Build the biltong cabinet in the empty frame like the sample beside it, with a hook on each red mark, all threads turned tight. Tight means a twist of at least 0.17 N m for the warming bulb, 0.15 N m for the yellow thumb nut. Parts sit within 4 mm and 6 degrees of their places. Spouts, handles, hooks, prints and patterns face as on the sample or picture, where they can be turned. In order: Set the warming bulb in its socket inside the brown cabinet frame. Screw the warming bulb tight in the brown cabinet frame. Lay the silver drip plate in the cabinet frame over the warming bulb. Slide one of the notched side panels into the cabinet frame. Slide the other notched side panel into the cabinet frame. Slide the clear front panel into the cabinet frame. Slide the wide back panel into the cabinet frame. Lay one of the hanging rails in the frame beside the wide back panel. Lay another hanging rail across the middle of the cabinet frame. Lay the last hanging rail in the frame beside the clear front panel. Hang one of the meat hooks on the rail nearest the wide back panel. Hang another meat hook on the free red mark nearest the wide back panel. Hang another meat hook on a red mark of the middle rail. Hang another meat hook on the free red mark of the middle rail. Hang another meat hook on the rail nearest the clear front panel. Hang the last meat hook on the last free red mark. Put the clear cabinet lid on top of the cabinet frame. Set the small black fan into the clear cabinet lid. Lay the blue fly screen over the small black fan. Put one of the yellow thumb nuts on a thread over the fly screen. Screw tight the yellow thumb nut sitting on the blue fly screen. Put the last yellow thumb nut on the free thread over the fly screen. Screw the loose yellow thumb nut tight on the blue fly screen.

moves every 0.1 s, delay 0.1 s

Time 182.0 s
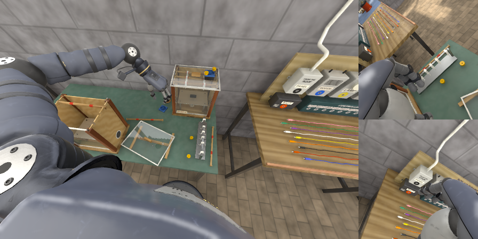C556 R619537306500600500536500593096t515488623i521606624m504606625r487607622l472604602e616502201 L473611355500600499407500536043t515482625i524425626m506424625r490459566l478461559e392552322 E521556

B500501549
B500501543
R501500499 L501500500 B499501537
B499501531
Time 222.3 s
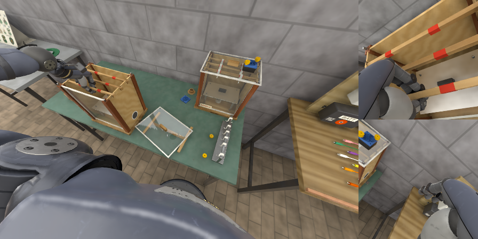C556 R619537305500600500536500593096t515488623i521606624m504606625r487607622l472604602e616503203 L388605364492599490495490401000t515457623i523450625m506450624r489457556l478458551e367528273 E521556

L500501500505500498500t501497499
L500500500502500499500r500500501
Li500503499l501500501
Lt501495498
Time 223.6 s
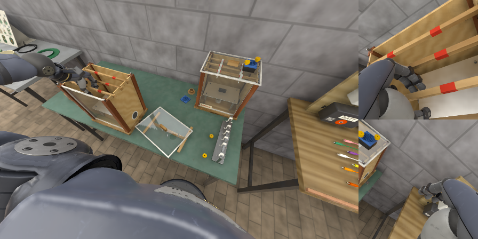C556 R619537305500600500536500593096t515488623i521606624m504606625r487607622l472604602e616503203 L388606365495600496495496400028t515475624i524432625m506432625r490460565l478461559e367527271 E521556

L500498500
L500497500
L500496500
L500495499
L500494500
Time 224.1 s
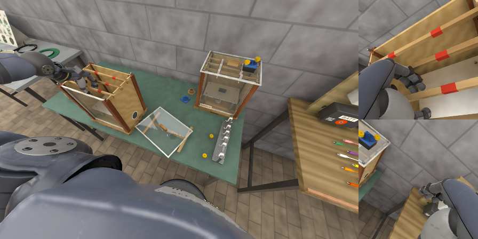C556 R619537305500600500536500593096t515488623i521606624m504606625r487607622l472604602e616503203 L388605365495600496495496400029t515475624i524432625m506432625r490460566l478461560e367527271 E521556

L500494500
L500492500
L500489500
L500484500
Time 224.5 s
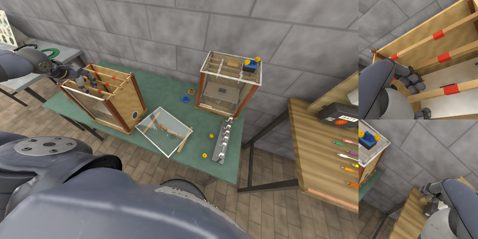C556 R619537305500600500536500593096t515488623i521606624m504606625r487607622l472604602e616503203 L388602364495600496495496400029t515475624i524432625m506432625r490460566l478461560e367526270 E521556

L500479500
L500476500
L500478500
L500486500
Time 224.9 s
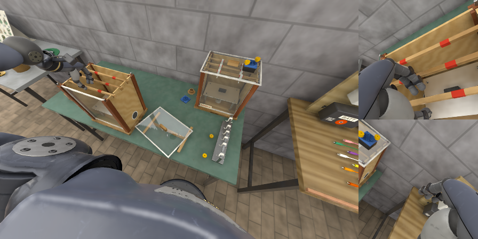C556 R619537305500600500536500593096t515488623i521606624m504606625r487607622l472604602e616503203 L388594365495600497495496400029t515475624i524432625m506432625r490460566l478461560e368524268 E521556

hold
hold
hold
hold
hold
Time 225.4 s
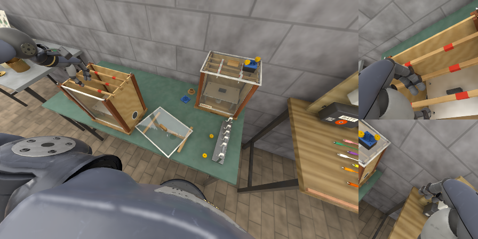C556 R619537305500600500536500593096t515488623i521606624m504606625r487607622l472604602e616503203 L388591365495600496495496400029t515475624i524432625m506432625r490460566l478461560e368524267 E521556

Lt499504501i499495501m499504498
Lt499515502i497482502m499516486
Lt500527501i497471501m499523469
Lt500531498i495471498m500519458
Lt501523497i494481496m501508466
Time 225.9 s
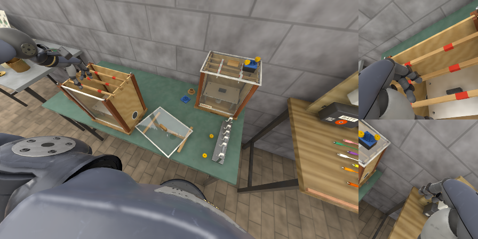C556 R619537305500600500536500593096t515488623i521606624m504606625r487607622l472604602e616503203 L388591365495600496495496400050t515495626i521408628m505452602r490460566l478461560e368524267 E521556

Lm501502484
Lm501501494
Lm500500497
hold
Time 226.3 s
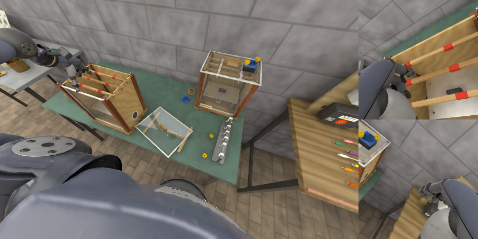C556 R619537305500600500536500593096t515488623i521606624m504606625r487607622l472604602e616503203 L388591365495600496495496400071t515512623i516395624m506457576r490460566l478461560e368524267 E521556

L500498499
L500492499
L500485500
L500477500
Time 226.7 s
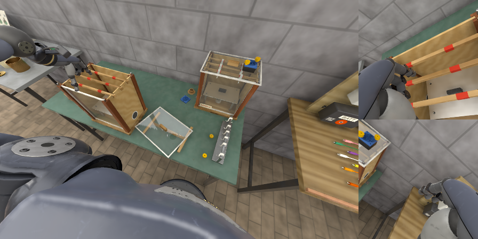C556 R619537305500600500536500593096t515488623i521606624m504606625r487607622l472604602e616503203 L388589364495600496495496400072t515512623i516395624m506456574r490460566l478461560e368523266 E521556

L500472500
L500472500
L500475500
L500481500
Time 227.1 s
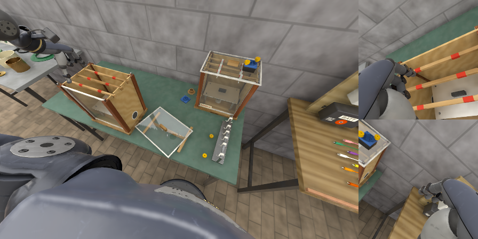C556 R619537305500600500536500593096t515488623i521606624m504606625r487607622l472604602e616503203 L388577364495600497495496400072t515512623i516395624m506456574r490460566l478461560e368522265 E521556

L500488500
L499494500
L500498500
hold
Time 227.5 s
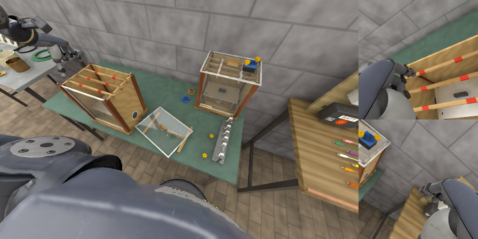C556 R619537305500600500536500593096t515488623i521606624m504606625r487607622l472604602e616503203 L388573364495600497495496400072t515512623i516395624m506456574r490460566l478461560e368522265 E521556

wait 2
L502501501500502500500
L506503502500504501500
L511506502499508501500
L517508503499512502500e496513509
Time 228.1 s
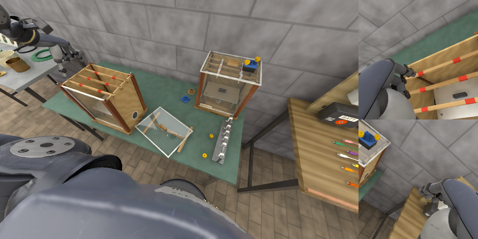C556 R619537305500600500536500593096t515488623i521606624m504606625r487607622l472604602e616503203 L389573365495600497492496400072t515512623i516395624m506456574r490460566l478461560e368522265 E521556

L522510505500516503500e496517513
L528512506500519503500e496519516
L534512506501523504500e497521519
L539512506502527504500e498523521
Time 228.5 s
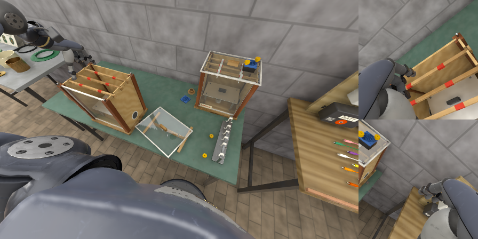C556 R619537305500600500536500593096t515488623i521606624m504606625r487607622l472604602e616503203 L398578367490599498470495405072t515512623i516395624m506456574r490460566l478461560e367529271 E521556

L545512506503531505500e500526525
L551511506504533505500e503527530
L555509505506534504500e505531532
L558507505507533503500
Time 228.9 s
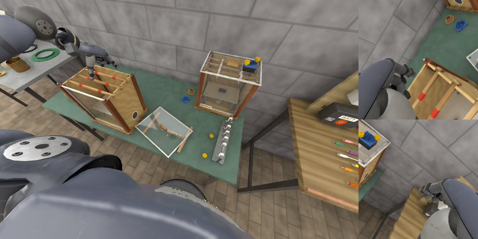C556 R619537305500600500536500593096t515488623i521606624m504606625r487607622l472604602e616503203 L417583370484598508432495427072t515512623i516395624m506456574r490460566l478461560e367540282 E521556

L560505505507531501500
L563503504507529499500
L565501502506528498500
L567499499505526498500e528528541
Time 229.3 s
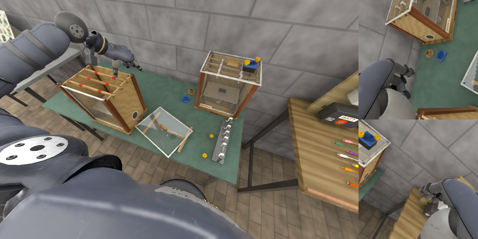C556 R619537305500600500536500593096t515488623i521606624m504606625r487607622l472604602e616503203 L443585372489596525406498465072t515512623i516395624m506456574r490460566l478461560e373553297 E521556

L568499497503521496500e532523540
L568499495499516495500
L568499492495512494500
L568498489492509495500
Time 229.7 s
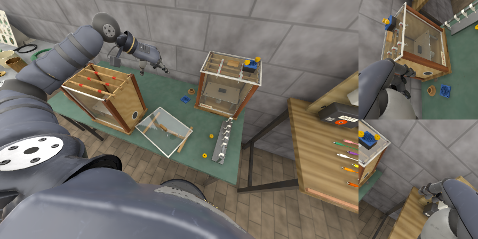C556 R619537305500600500536500593096t515488623i521606624m504606625r487607622l472604602e616503203 L473585371503595530400504497072t515512623i516395624m506456574r490460566l478461560e387564315 E521556

L567498485491508496500
L567495481492508497500
L565493476492508498500
L562491472493508500500
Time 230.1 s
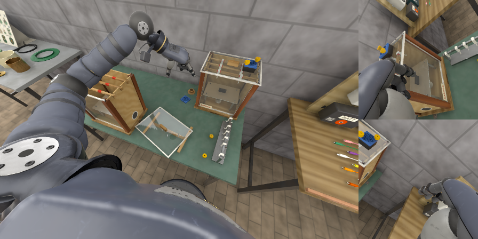C556 R619537305500600500536500593096t515488623i521606624m504606625r487607622l472604602e616503203 L503584364512598517401510510072t515512623i516395624m506456574r490460566l478461560e409570330 E521556

L559491470494508501500
L556491467495508502500
L552490465496508502500
L547490464497507503500
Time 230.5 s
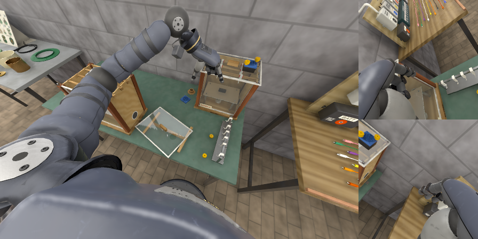C556 R619537305500600500536500593096t515488623i521606624m504606625r487607622l472604602e616503203 L528580351511599506403510521072t515512623i516395624m506456574r490460566l478461560e432570338 E521556

L542490464497507503500
L537492465498506503500
L532493467499506503500e539494498
L527493469500505503500e536496496
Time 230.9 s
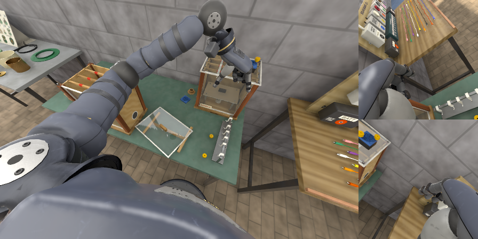C556 R619537305500600500536500593096t515488623i521606624m504606625r487607622l472604602e616503203 L547576335507600501405506530072t515512623i516395624m506456574r490460566l478461560e452566340 E521556

L523494472500504503500e530493496
L518495476500504503500e524493496
L514496480500503502500
L511497484500502501500
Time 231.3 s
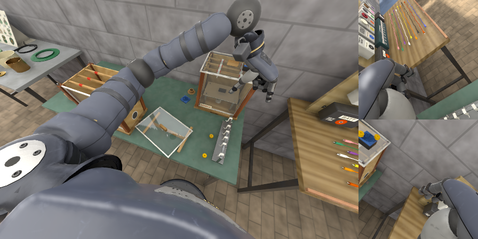C556 R619537305500600500536500593096t515488623i521606624m504606625r487607622l472604602e616503203 L557573323502600500407501537072t515512623i516395624m506456574r490460566l478461560e465563338 E521556

L507498489500501501500
L503499495
hold
L500500500
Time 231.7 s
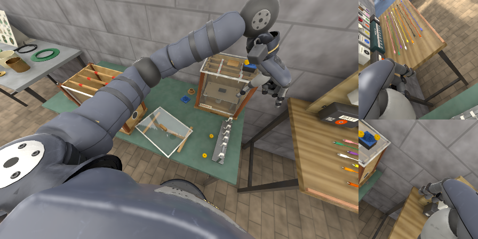C556 R619537305500600500536500593096t515488623i521606624m504606625r487607622l472604602e616503203 L561573318500600500408500539072t515512623i516395624m506456574r490460566l478461560e470561337 E521556

hold
hold
L500507500499501500500t500490501i500505501
L500516501t500483501i500511501
L500527503498500501500i499512501
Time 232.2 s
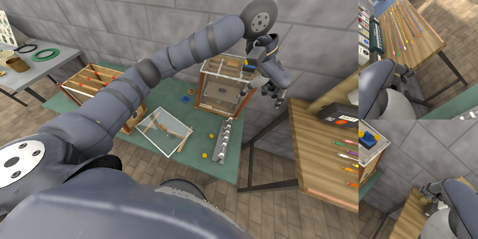C556 R619537305500600500536500593096t515488623i521606624m504606625r487607622l472604602e616503204 L561575318500600499408500539064t515507624i516398625m506456574r490460566l478461560e470562337 E521556

L500535504497500501500t499487500i499513500
L501543504496500502500t500486500i500513500
L502547505495500502500t500492500i500513500
L503550505494500502500t500494500i500505500
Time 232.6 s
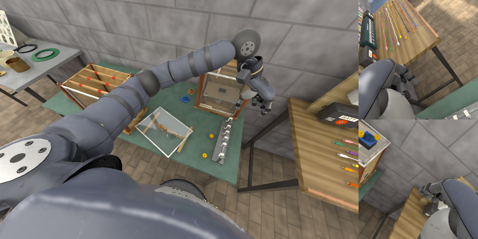C556 R619537305500600500536500593096t515488623i521606624m504606625r487607622l472604602e616503203 L561591319497600494408500539037t515488624i515416625m506456574r490460566l478461560e468571335 E521556

L502550505493500503500t500497500i500505500
L502550505493500503500t500496500i500505500m500500499r500500499
L502551505493500502500t501482497i502520497m500500497r500500497l501500498
L502551505494500502500t500497500i500504500m501500500r501500500l501500500
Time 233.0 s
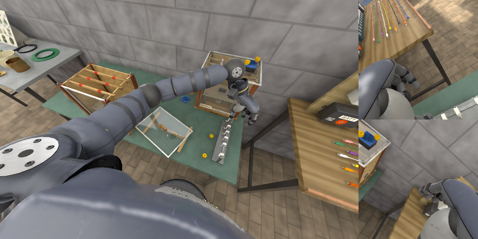C556 R619537305500600500536500593096t515488623i521606624m504606625r487607622l472604602e616503203 L562613321493599484408500539028t515483624i515423625m506456574r490460566l478461559e468582332 E521556

L502550505494500503500t500504501i500496501m500500501r500500501e505516489
L502549505494500502500i499490501l500500501
L501548503495500502500
L500542499497500502500
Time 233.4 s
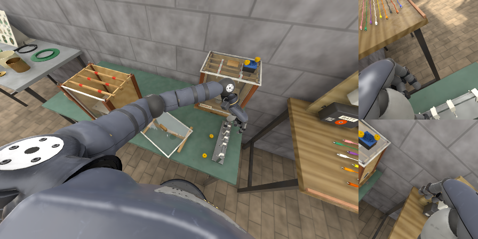C556 R619537305500600500536500593096t515488623i521606624m504606625r487607622l472604602e616503203 L562635323490596475408501539028t515483625i515424625m506456574r490460566l479461559e470591326 E521556

L498533496498500501500
L497523494498500500500
L497514493
L498506495
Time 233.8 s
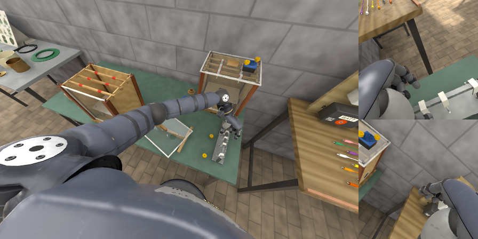C556 R619537305500600500536500593096t515488623i521606624m504606625r487607622l472604602e616503203 L562648321488595471408501540029t515484625i515423625m506456574r490460566l479461559e472597322 E521556

hold
hold
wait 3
L500499501
hold
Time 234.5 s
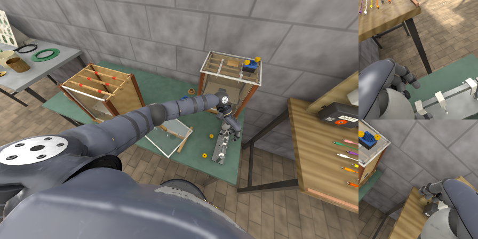C556 R619537305500600500536500593096t515488623i521606624m504606625r487607622l472604602e616503203 L561649320488595471408501540029t515484625i515423625m506456574r490460566l479461559e472598321 E521556

hold
hold
L497502494500499500500t500492499i500504500
L494505488500498501500
L492507485500497501500i500504500
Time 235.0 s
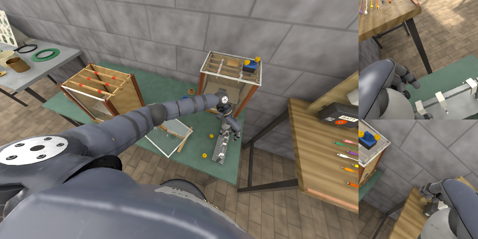C556 R619537305500600500536500593096t515488623i521606624m504606625r487607622l472604602e616503203 L561649319488595471408501539028t515482625i515423625m506456574r490460566l479461559e471598321 E521556

L493508486500497500500t500496500i500504500
L495509490i500504500
L498508495t500498500i500504500
L500505498t500497500i500504500
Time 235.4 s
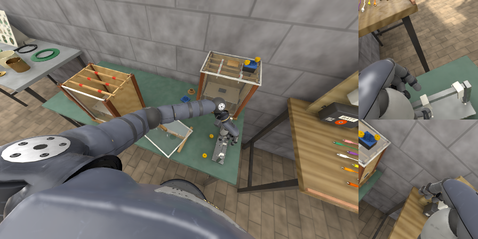C556 R619537305500600500536500593096t515488623i521606624m504606625r487607622l472604602e616503203 L558652314489595471407500536018t515475624i515429625m506456574r490460566l479461559e466602320 E521556

Lt500497500i500504500
Lt500497500i500504500
Lt500497500i500504500
Lt500497500i500504500
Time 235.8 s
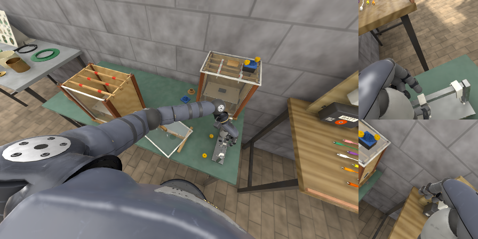C556 R619537305500600500536500593096t515488623i521606624m504606625r487607622l472604602e616503203 L558653313489595471407500536012t515472624i516433625m506456574r490460566l479461559e466603320 E521556

Lt500497500i500504500
Lt500497500i500504500
Lt500497500i500504500
Lt499501500i500505500
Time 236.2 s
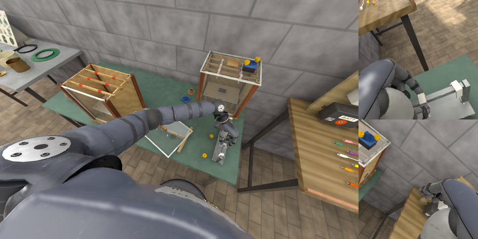C556 R619537305500600500536500593096t515488623i521606624m504606625r487607622l472604602e616503203 L558653313489595471407500536007t516469624i516438625m506456574r490460566l479461559e466603320 E521556

Lt500497499i500503499
L499500500t500492498i501507498m500500498r500500498l500500498
Lt501487496i501509496m500500497r500500497l501500497
Lm500500497
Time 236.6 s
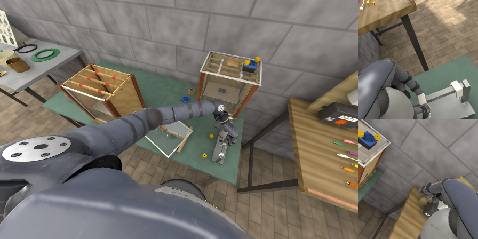C556 R619537305500600500536500593096t515488623i521606624m504606625r487607622l472604602e616503203 L558653313489595471407500536006t515469624i516440625m506456574r490460566l479461559e466603320 E521556

Lt501488497i502510497m500500497r500500497l501499497
Li502511497m500500497r500500497
Lm500500497l500500498
Lm500500497r500500497l500500498
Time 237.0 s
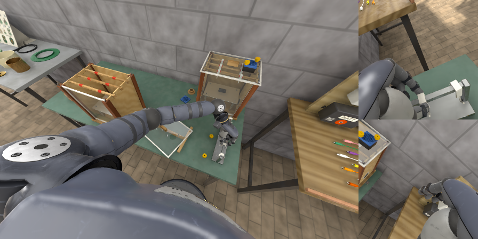C556 R619537305500600500536500593096t515488623i521606624m504606625r487607622l472604602e616503203 L558653313489595471407500536005t515467624i516439625m506456570r490460562l479460555e466603320 E521556

hold
Lm500500497r500499497l500499498
L500498500
L500491500m500500497r500499498l500499498
L500482500e497492508
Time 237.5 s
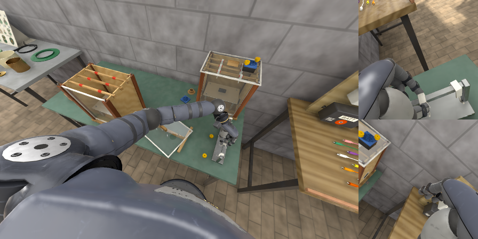C556 R619537305500600500536500593096t515488623i521606624m504606625r487607622l472604602e616503203 L558653313489595471407500536005t515467624i516439625m506456566r490459558l478459553e466603320 E521556

L500474500
L500468500m500499498r500499499l500499499
L499461501500498500500
L497456502500496500500
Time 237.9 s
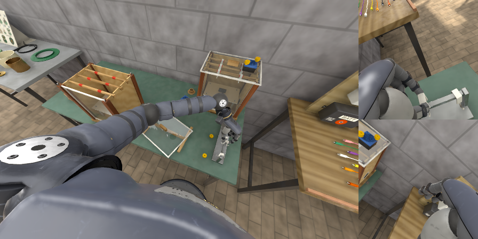C556 R619537305500600500536500593096t515488623i521606624m504606625r487607622l472604602e616503203 L558643313489595471407500536005t515467624i516439625m506456564r490459557l478459551e465598323 E521556

L494451504500495500500r499499499
L489449507500494500500
L484449511500492500500
L480451515499492501500e480478515
